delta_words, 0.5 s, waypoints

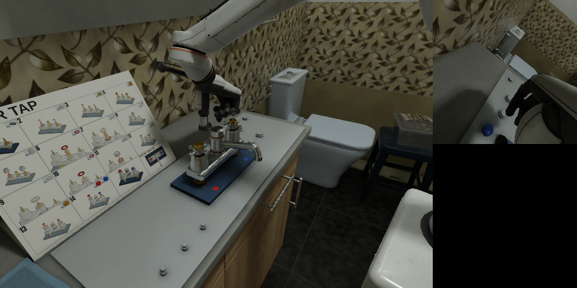R -13 370 729, -1 100 -1, 53 1 85, 25, tips 23 34 155, 24 99 156, 9 62 105, -14 57 94, -30 55 85. Base. Camera 453, -1 52 86, 100 2 0

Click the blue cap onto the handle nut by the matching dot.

R right 1 down 59 away 13 tipaway 1 ccw 8 close 1t500500500i501501500m500500500r500500500l500500500 B500500500
